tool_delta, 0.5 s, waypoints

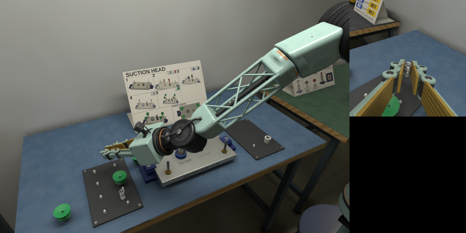R -235 579 604, -82 48 31, 35 1 94, 16. Base. Camera 707, 0 57 82, 100 -1 0

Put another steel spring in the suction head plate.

R449546314497497500493 B500500500
